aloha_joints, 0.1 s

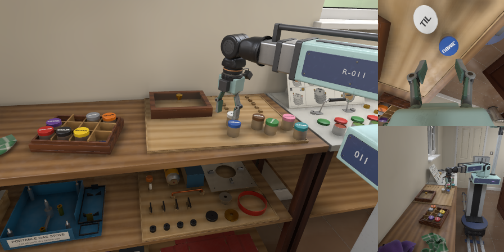R joints 61 88 33 34 0 -88 -93, 303 -464 101, 0 0 -100, -52 86 0, 62. Torso joints 675. Base. Camera 641 278 487, -23 -84 -49, -97 24 4
[1.073, 1.539, 0.033, 0.034, 0.002, -1.535, -1.616, 0.64, 0.675, 0.000, 0.000, 0.000]

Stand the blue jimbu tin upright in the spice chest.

[1.116, 1.528, 0.024, 0.026, -0.003, -1.527, -1.659, 0.64, 0.675, 0.000, 0.000, 0.000]
